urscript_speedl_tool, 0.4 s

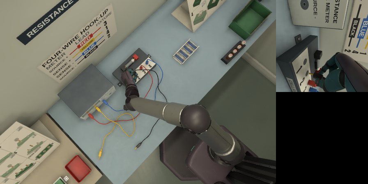R -22 1078 347, 47 60 64, -81 0 59, 3, tips 17 34 125, 16 58 126, 7 45 63, -10 43 57, -22 42 51. Base. Camera 1160, 0 98 22, 100 0 0

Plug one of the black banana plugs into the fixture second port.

speedl(in_tool([0.004, 0.002, 0.007, 0.04, -0.01, -0.07]), a=5)
rq_move(255)
set_thumb([0.000, 0.000, 0.000])
set_index([0.000, 0.000, 0.000])
set_middle([0.000, 0.000, 0.000])
set_ring([0.000, 0.000, 0.000])
set_little([0.000, 0.000, 0.000])
set_base([0.000, 0.000, 0.000])
